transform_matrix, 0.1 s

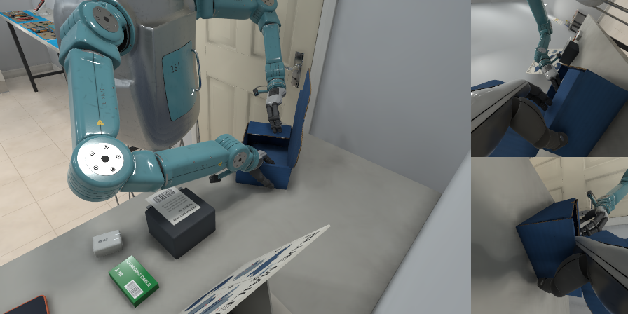R 444 -124 22, 58 9 -81, -9 99 5, 15, tips 15 32 124, 21 61 125, 4 62 125. L 425 80 83, 36 -40 -84, 5 91 -41, 60, tips 15 -10 124, 20 -85 125, 4 -84 125. Base. Camera 499 -768 555, -20 79 -58, 96 27 3
right matrix: -0.812 -0.087 0.578 0.444 -0.040 0.995 0.094 -0.124 -0.583 0.053 -0.811 0.022; gripper: 0.015; thumb: 0.015 0.032 0.124; index: 0.021 0.061 0.125; middle: 0.004 0.062 0.125
left matrix: -0.931 0.047 0.361 0.425 -0.107 0.912 -0.396 0.080 -0.348 -0.407 -0.844 0.083; gripper: 0.060; thumb: 0.015 -0.010 0.124; index: 0.020 -0.085 0.125; middle: 0.004 -0.084 0.125
base: 0.000 0.000 0.000

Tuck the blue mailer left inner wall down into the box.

right matrix: -0.801 -0.094 0.592 0.444 -0.045 0.994 0.097 -0.126 -0.598 0.051 -0.800 0.013
left matrix: -0.933 0.000 0.360 0.427 -0.101 0.960 -0.261 0.077 -0.346 -0.280 -0.896 0.067; gripper: 0.041; thumb: 0.016 -0.025 0.123; index: 0.020 -0.075 0.125; middle: 0.004 -0.079 0.124
